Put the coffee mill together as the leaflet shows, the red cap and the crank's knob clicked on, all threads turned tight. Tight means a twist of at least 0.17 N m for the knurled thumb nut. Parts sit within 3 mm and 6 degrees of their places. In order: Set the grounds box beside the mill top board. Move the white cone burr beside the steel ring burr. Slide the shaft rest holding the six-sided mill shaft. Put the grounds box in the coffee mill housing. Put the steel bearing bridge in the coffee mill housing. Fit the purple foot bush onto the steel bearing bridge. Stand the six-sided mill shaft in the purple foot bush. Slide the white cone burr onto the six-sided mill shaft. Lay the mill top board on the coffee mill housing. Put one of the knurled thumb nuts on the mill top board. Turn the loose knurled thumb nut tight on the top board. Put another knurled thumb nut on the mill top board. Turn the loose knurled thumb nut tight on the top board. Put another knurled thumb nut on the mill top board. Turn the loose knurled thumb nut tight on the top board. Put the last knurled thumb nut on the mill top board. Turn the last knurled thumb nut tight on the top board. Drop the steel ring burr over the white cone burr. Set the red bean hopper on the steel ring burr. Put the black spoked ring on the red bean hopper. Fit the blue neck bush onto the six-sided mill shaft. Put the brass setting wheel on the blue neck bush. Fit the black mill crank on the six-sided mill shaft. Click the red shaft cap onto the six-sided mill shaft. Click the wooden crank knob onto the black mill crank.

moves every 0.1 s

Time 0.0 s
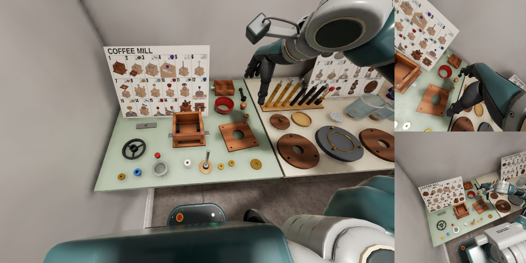C557 R540565330500600499494501600096t515488623i521606624m504606625r487607622l472604602e612549279

R499499499
hold
Ri501500500r500489501l500498501
Ri502500500m501500500r500458494l502476507
Rm502500500r502437467l506446496
Rm502500500r503449447l507439468
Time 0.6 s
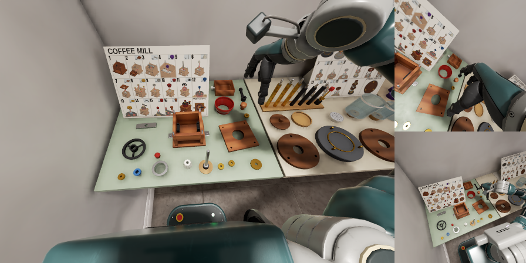C557 R540565330500600499494501600096t515488623i523605624m505606625r488563614l474577609e612549279

Ri501500500r502476456l505461455
Rr501496479l501489465
Rl500501483
R499500499r500500498
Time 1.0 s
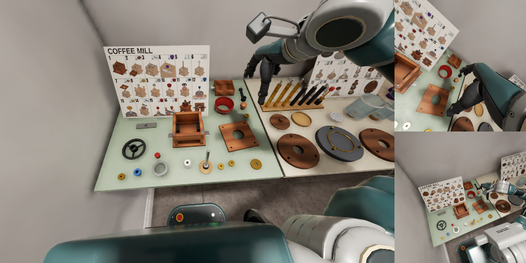C557 R540565330500600499494501600096t515488623i524605624m506606625r490539570l478539563e612549279

R498504507r500501496l501500497
R496511519500500502500
R494520534500500504500r500500498
R493527545500501505500r500500499
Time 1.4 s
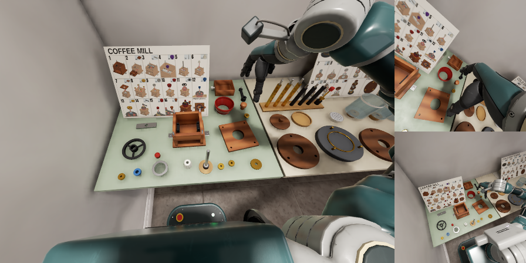C557 R539569337497600499494501600096t515488623i524605624m506606625r490540567l479539560e611552282

R492530551500501506500
R492530553500501506500
R492531553500501507500
R492532552501501508500e488514515
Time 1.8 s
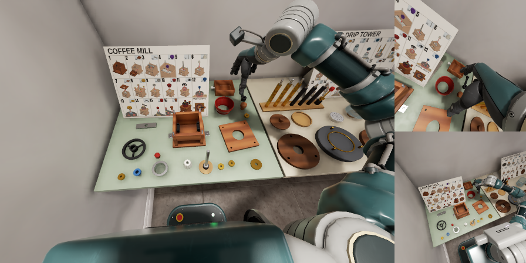C557 R536581359489599498495502600096t515488623i524605624m506606625r490540566l479539560e606559289

R492532551501501508500
R493532551501501508500
R492534551501501508500
R492535550501501508500
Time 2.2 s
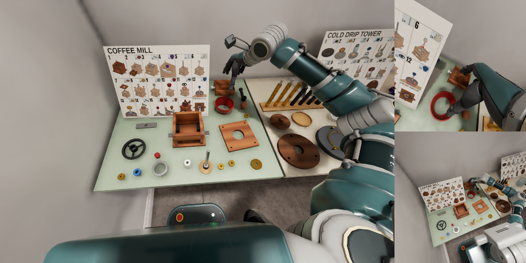C557 R533595380478597498496501600096t515488623i524605624m506606625r490540566l479539560e599565296

R492536549501501507500
R492537548500501507500
R493535541500501506500
R495529531501501504500
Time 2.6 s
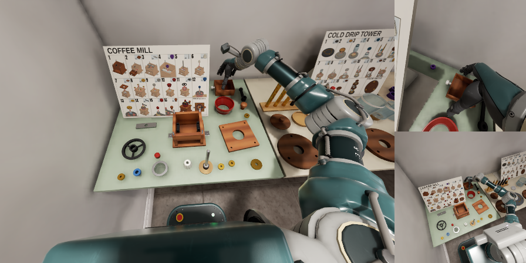C557 R530608397469595497496502600096t515488623i524605624m506606625r490540566l479539560e588572304

R496520518e484506509
R498511508
R499504501
hold
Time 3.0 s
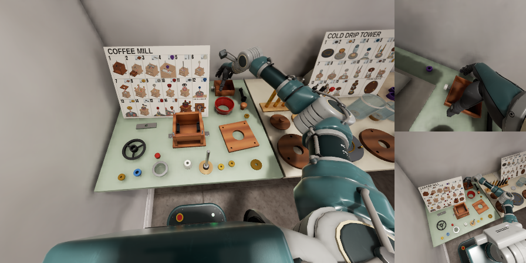C557 R529617404467594498497501600096t515488623i524605624m506606625r490540566l479539560e584575306

hold
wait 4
R498498499
R498498498
hold
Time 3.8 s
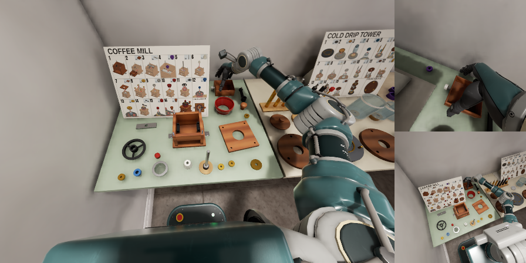C557 R529616404467594498497501600096t515488623i524605624m506606625r490540566l479539560e584575306

hold
hold
R499507500
R499515501
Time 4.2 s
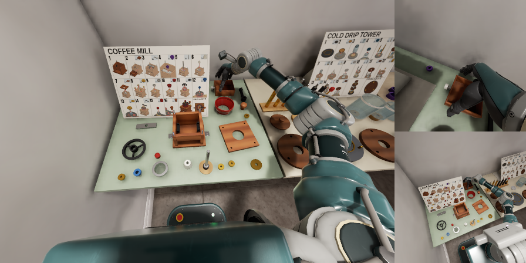C557 R529618404467594498497501600096t515488623i524605624m506606625r490540566l479539560e584575306

R499519500
R500518499
R499511499
R499505499
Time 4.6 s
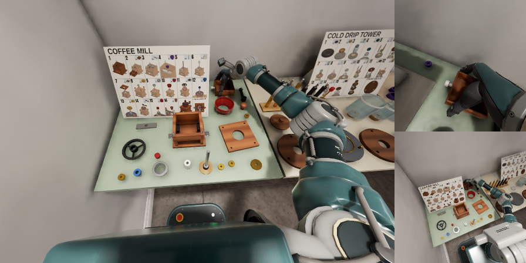C557 R529624404467594498497501600096t515488623i524605624m506606625r490540566l479539560e583578306

R499501499
hold
hold
hold
Rt500505501i500492501m500495500
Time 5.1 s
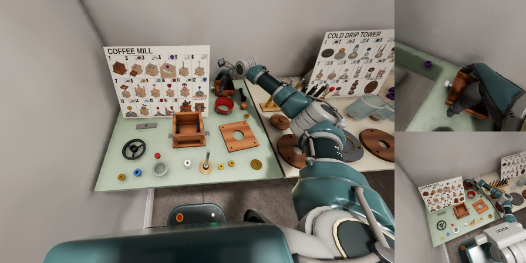C557 R529625404467594498497501600096t515488623i524606624m506606625r490540566l479539560e583578306

hold
Ri500493501m500495500
Ri500501500m500495500
Rm500495500
Rm500495500
Rt500510502i500495501m500497500l500500499
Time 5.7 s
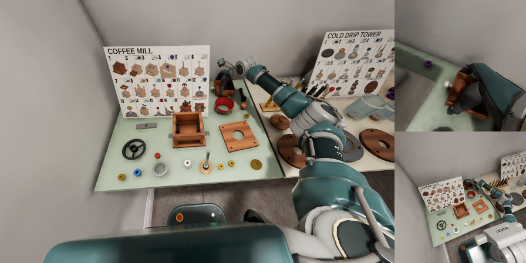C557 R529625404467594498497501600094t515491624i524601625m506599625r490540566l479539560e582578306

Rt500523503i499488502m500492500r500500497l500500498
Rt501535502i499483502m500485500l500500497
Rt501536501i499482502m500483500r500500497l501500497
Rm500482499r500500497
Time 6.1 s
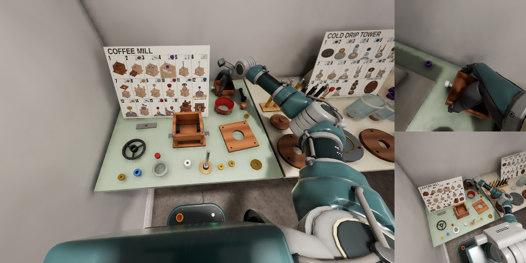C557 R529625404467594498497501600088t515496625i524599625m506599625r490540563l479539557e583578306

Rt501534500i499481501r500500497l501501498
Rr500500497l500500498
Ri499482502r500500497l500500498
Rl500500498
R499492496m500481499r500501497l500501498
R500478491500498500500
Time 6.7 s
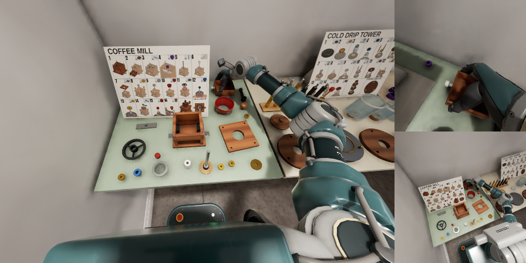C557 R529625404467594498497501600088t515496624i524599625m506599625r490540559l479540554e583578306

R502467479500495500500
R504463463500491500500i499481502r500501499l500501498
R506468450500487500500e535488476
R506475443500485500500e537489470
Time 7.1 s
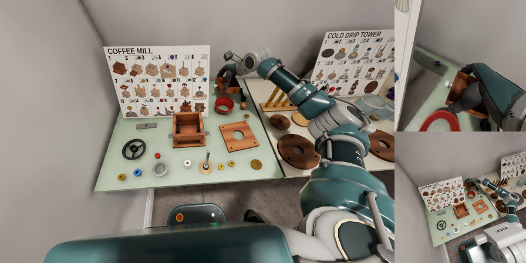C557 R530611391467594495485500599088t515496624i524599625m506599625r490541557l478541551e594573299

R507485439499484500500r499501499e535493466
R506492437499483500500e532495464
R507498437499482500500e530494462
R507502437499481500500e527493462
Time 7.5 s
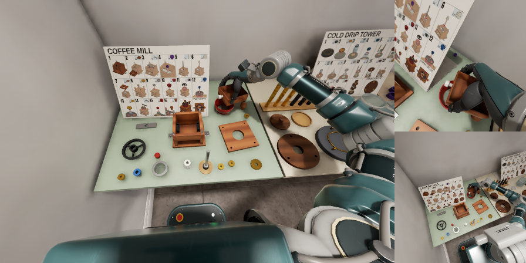C557 R533607366470594487463501593088t515496624i524599625m506599625r490542556l478541551e607570285

R507506437499482501500e525492460
R506510437499483501500
R506513437499484500500
R506516438499485500500
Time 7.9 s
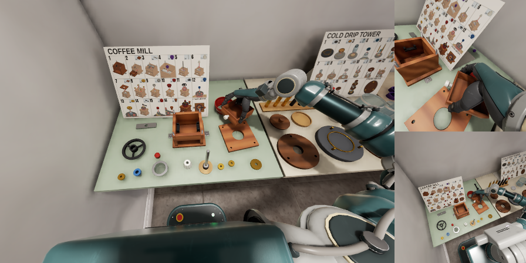C557 R536611340473594480442501582088t515496624i524599625m506599625r490542556l478541551e617567268

R505518445499488500500
R504517457499492500500
R502514472
R501510487
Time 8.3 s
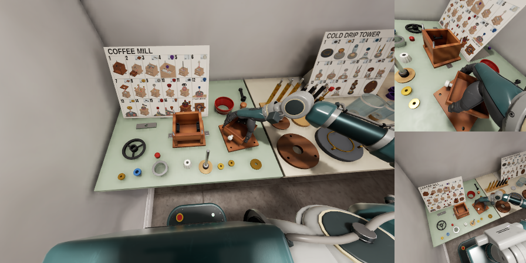C557 R538617323476594476433502574088t515496624i524599625m506599625r490542556l478541551e621562257

R500506496
R499502500500499500500
hold
hold
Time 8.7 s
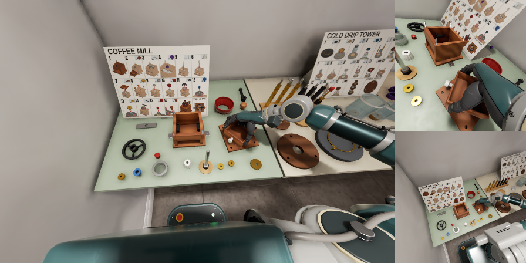C557 R539619322476594476432502573088t515496624i524599625m506599625r490542556l478541551e621562256

Rt502533501r500501500
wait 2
R500503499
R500506499
R499506499
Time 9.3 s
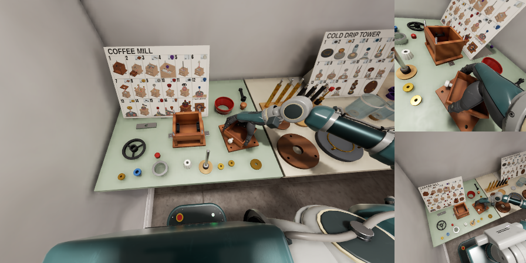C557 R539620322476594476432502573088t515496624i524599625m506599625r490543556l478541551e621562256

R499504499
R499502499
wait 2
Rt501525502i499486502m499486500
R499498500t500508501i500495501m500495500
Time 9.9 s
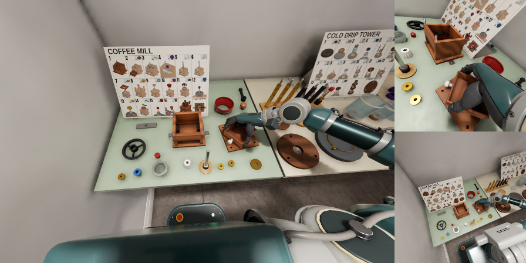C557 R539621322476594476432502573088t515496624i524599625m506599625r490543556l478541551e621562257

Rt500499500i500501500m500501500
R499497499t500499500i500501500
R499493499t500499500i500502500m500502500
R499487499t500499500i500502500m500502500
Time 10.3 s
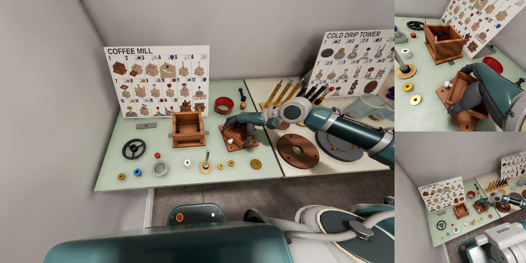C557 R539620322476594476432502573093t515492624i524601625m506601625r490543556l478541551e621562256

R499483499t500496499i500505499m500506500r500499501l500499501
R499482499r500499504l501498503
R499486499l501498505
R499492499i499501500m500501500r500499507
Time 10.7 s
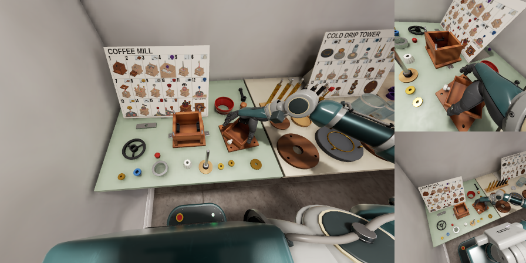C557 R539614322476594476432501573096t515489623i524606624m506606625r490542559l479539554e621561256

R499497499
Rr500499505l500501503
Rr500500502l500500503
hold
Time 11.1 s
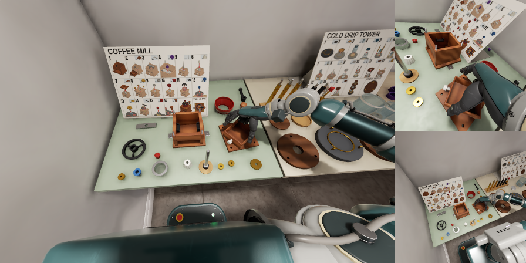C557 R539613322476594476432502573096t515488623i524606624m506606625r490540565l479540558e621560256

Rr500500501
Rl500500501
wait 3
R493492499500494500500t500508501i500497501m500497500
R487485499500486500500t500513501i500492501m500491500
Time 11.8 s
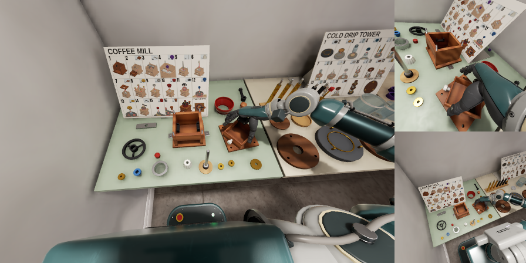C557 R538612322476594475430502572096t515490623i523605624m506606625r490540566l478539559e621561257

R482481500500479500500t500516501i500489501m500488500
R480481499500475500500t500514500i500488500m500488500
R479481499500472500500t500514500i500489500m500488500e485513537
R480482498500472500500t500514500i500489500m500488500e482509539
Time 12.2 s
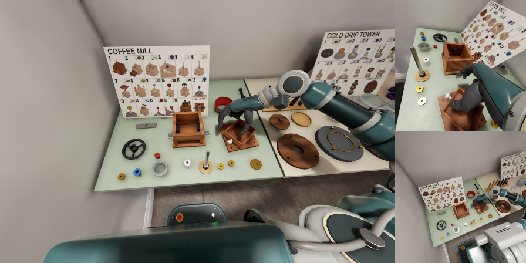C557 R532605322484594469413501549071t515507624i523592625m506593625r490540566l478539559e616567270

R479481498500472500500t500508500i500488500m500488500
R479481498500473500500t500505500i500489500m500488500
R479483499500477500500t500503500i500490500m500494500
R482486499500482500500t500502500i500495500m500495500
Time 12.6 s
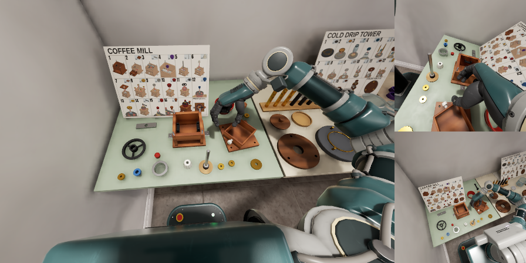C557 R524598321497594465401501512045t515517624i523578626m506578625r490540566l478539559e607570286

R489491499500489500500t500498500i500499500m500499500
R495496499t501513498i500493499m500492499r500500498l501500499
Rt500501500i500499500m500498500r500500499l501500500
Rt501511498i500494499m500494499r500500499
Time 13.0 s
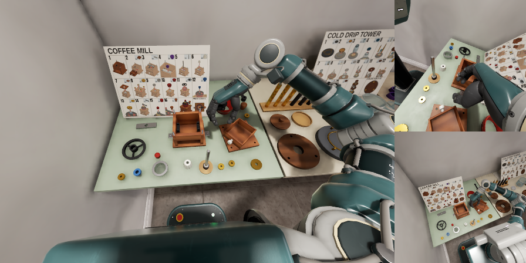C557 R521595321501594465400501498031t516525623i523571625m506572625r490540565l479539559e603570290

Rt499495501i500503500m500502500r500500501l500500501
hold
Rm500503501
R499501499
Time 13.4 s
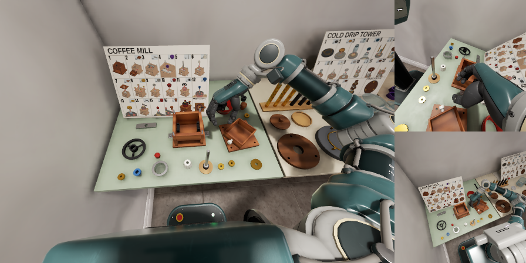C557 R521595321501594465400501499038t515521624i523573625m506573625r490540566l479539560e603570290

Rt500499500
hold
hold
B499499503
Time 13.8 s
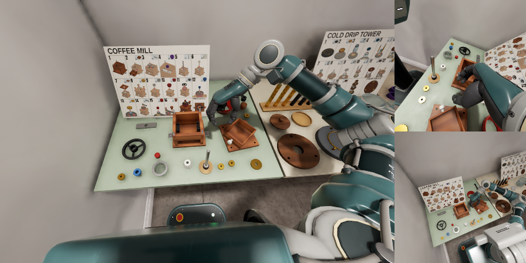C557 R521595321501594465400501499039t515520624i523574625m506574625r490540566l479539560e603570290

B498495511
B495489522
B492483535
B489477547
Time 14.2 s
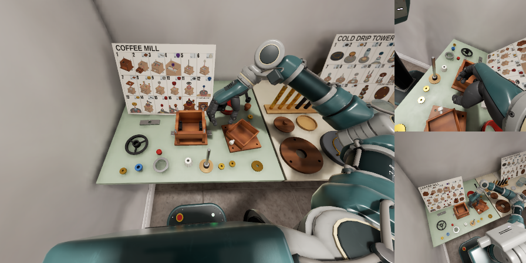C557 R521595321501594465400501499039t515520624i523574625m506574625r490540566l479539560e604570289

B487472557
B486468565
B485464572
B485462577
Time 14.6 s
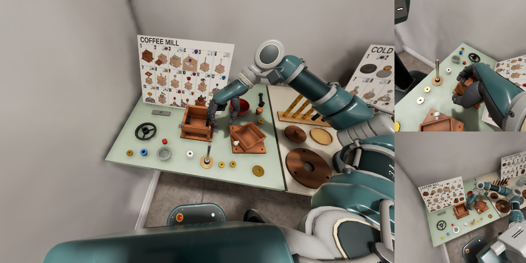C557 R521595321501594465400501499039t515520624i523574625m506574625r490540566l479539560e604570290

B484460581
B484460582
B483460582
B484461579
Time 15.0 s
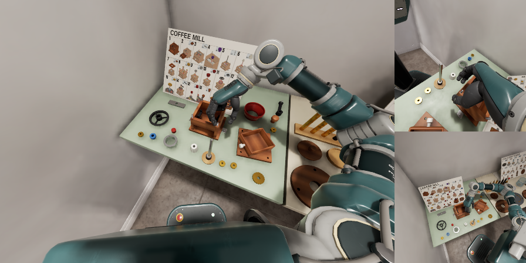C557 R521595321501594465400501499039t515520624i523574625m506574625r490540566l479539560e603570288

B485463575
B486467569
B487471561
B489475551
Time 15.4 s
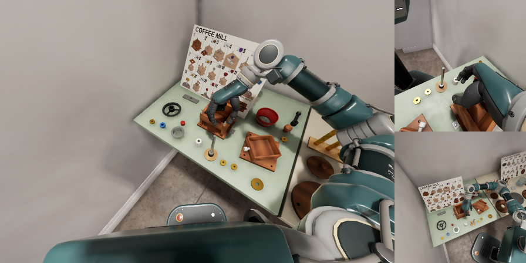C557 R521595321501594465400501499039t515520624i523574625m506574625r490540566l479539560e603570290

R499499499 B491480540
B493486529
B496492517
hold
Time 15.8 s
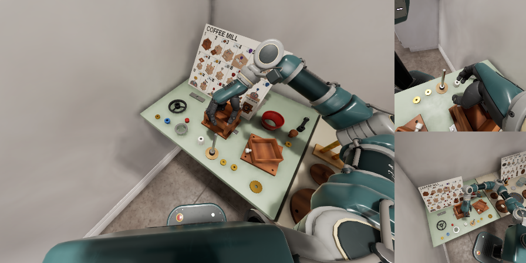C557 R521595321501594465400501499039t515520624i523574625m506574625r490540566l479539560e603570290

hold
R499500499
hold
hold
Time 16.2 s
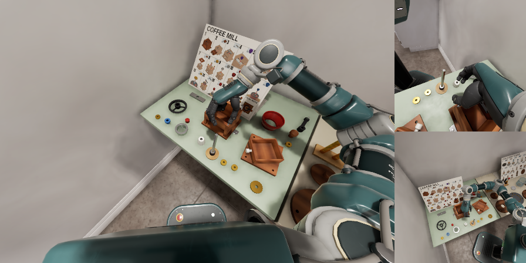C557 R521595321501594465400501499039t515520624i523574625m506574625r490540566l479539560e603570290

hold
hold
R489505499500493500500
R479511499500485500500
R471516499500478500500
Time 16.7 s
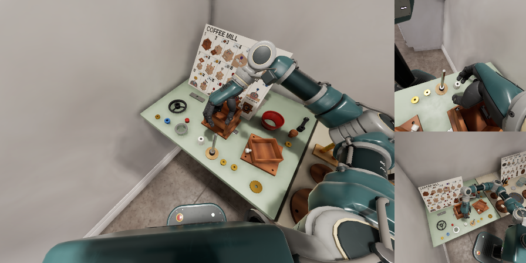C557 R518596321503594465400500493039t515520624i523574625m506574625r490540566l479539560e599572295

R471518499500474500500
R472520498500471500500
R475522497500470500500
R479525497500471500500
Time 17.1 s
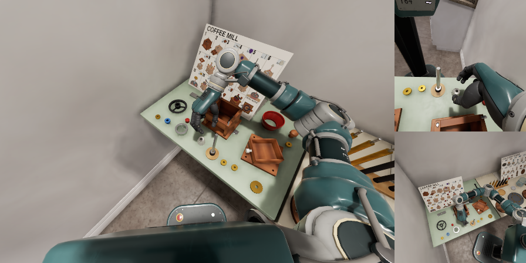C557 R507605321517594469413500451039t515520624i523574625m506574625r490540566l479539560e583578306

R483528497500472499500
R488528497500477499500e472507512
R492525498501483500500e482501508
R497517499501491500500e492496505
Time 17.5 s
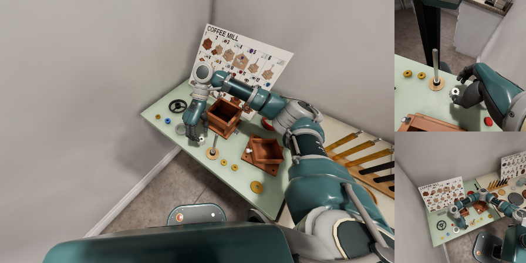C557 R503617321527593476433500426039t515520624i523574625m506574625r490540566l479539560e571581312

R499509499e499495502
R499503499500499500500e501496501
hold
hold
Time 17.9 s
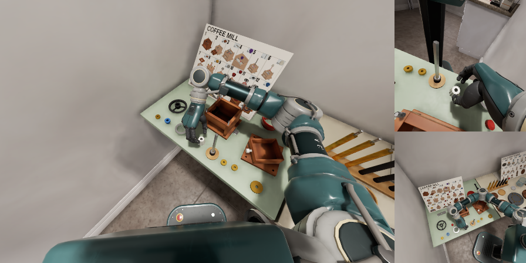C557 R502619321528593477436500423039t515520624i523574625m506574625r490540566l479539560e571579312

hold
hold
R500506498
R501512498500501501500
R501516498
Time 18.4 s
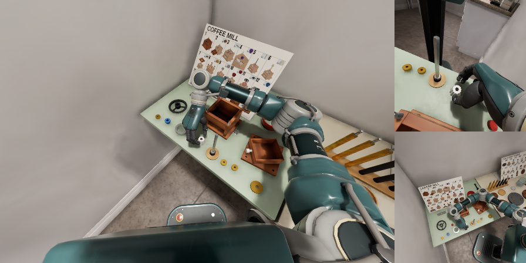C557 R503622320527594477436500424039t515520624i523574625m506574625r490540566l479539560e571580312

R500514499
R499510499
R499505499
hold
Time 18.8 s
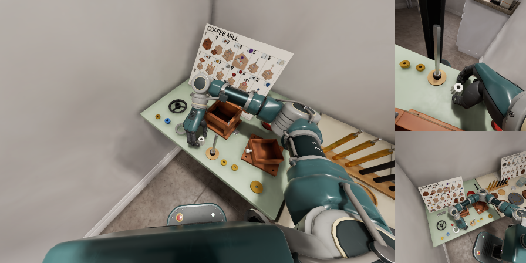C557 R503626320526594477435500424039t515520624i523574625m506574625r490540566l479539560e571582311

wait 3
Rt500503500i500498500m500497500
Rt500505500i500496500m500495500
Rt500505500m500495500
Rt500505500i500496500m500495500
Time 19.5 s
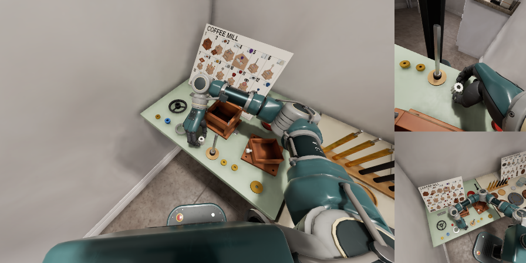C557 R503626320526594477435500424032t515523624i523571625m506570626r490540566l479539560e571582311

Rt500504500i500496500m500495500
Rt500499500i500496500m500494500
Rt500499500i500496500m500500499
Ri500496500
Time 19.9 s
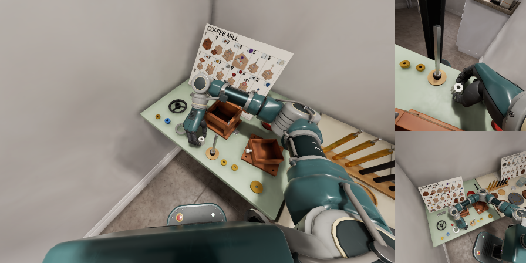C557 R503626320526594477435500424027t515524625i523566625m506566626r490540566l479539560e571582311

Ri500496500
Ri500498500
Rt501506499i500499500m500498500r500500499l500500499
Rt501508498i500499499m500497499r500500497l500500497
